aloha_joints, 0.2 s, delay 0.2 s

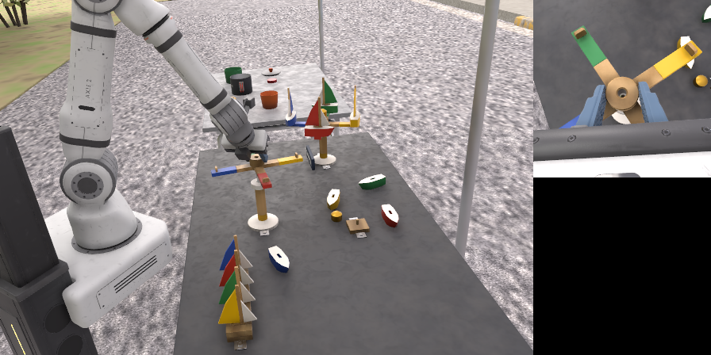R joints 44 11 139 80 34 49, 437 -188 217, 62 17 -76, 27 -96 0, 40. Torso joints 533. Base. Camera -477 -873 737, 72 52 -46, 55 -83 -9
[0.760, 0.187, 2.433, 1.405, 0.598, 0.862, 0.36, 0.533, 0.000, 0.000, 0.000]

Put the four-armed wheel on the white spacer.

[0.760, 0.245, 2.447, 1.511, 0.590, 0.734, 0.27, 0.533, 0.000, 0.000, 0.000]
